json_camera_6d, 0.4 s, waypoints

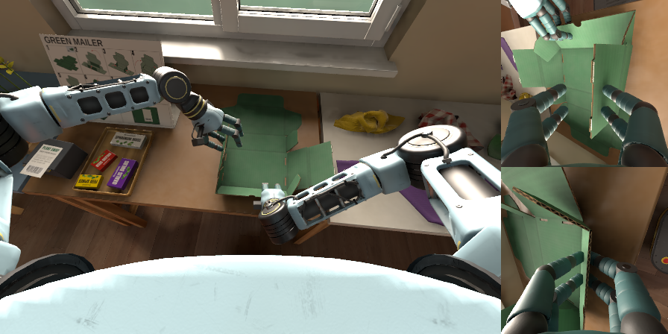R 62 90 652, 1 -12 99, -2 99 12, 0, tips 18 -6 130, 19 8 130, -19 6 130, -19 -8 129. L -62 -77 604, 49 45 74, -86 16 48, 50, tips 18 33 131, 19 -33 131, -19 -33 131, -19 33 131. Base. Head 0 62. Camera 1443, 0 -47 -88
{"right": {"position": [0.062, 0.090, 0.652], "rotation": [1.000, 0.019, -0.011, -0.018, 0.992, 0.121], "gripper": 0.000, "thumb": [0.018, -0.006, 0.130], "index": [0.019, 0.008, 0.130], "middle": [-0.019, 0.006, 0.130], "ring": [-0.019, -0.008, 0.129]}, "left": {"position": [-0.062, -0.077, 0.604], "rotation": [-0.099, 0.880, -0.465, -0.863, 0.156, 0.480], "gripper": 0.050, "thumb": [0.018, 0.033, 0.131], "index": [0.019, -0.033, 0.131], "middle": [-0.019, -0.033, 0.131], "ring": [-0.019, 0.033, 0.131]}, "base": [0.000, 0.000, 0.000], "head": [0.002, 1.082]}

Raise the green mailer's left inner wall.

{"right": {"position": [0.062, 0.091, 0.653], "rotation": [1.000, 0.018, -0.009, -0.017, 0.993, 0.119], "gripper": 0.000, "thumb": [0.018, 0.005, 0.125], "index": [0.020, -0.008, 0.122], "middle": [-0.018, -0.015, 0.117], "ring": [-0.018, 0.012, 0.118]}, "left": {"position": [-0.139, -0.086, 0.602], "rotation": [-0.098, 0.880, -0.464, -0.861, 0.159, 0.484], "gripper": 0.049, "thumb": [0.019, 0.033, 0.131], "index": [0.019, -0.033, 0.131], "middle": [-0.019, -0.034, 0.131], "ring": [-0.019, 0.033, 0.131]}, "base": [0.000, 0.000, 0.000], "head": [0.000, 1.081]}
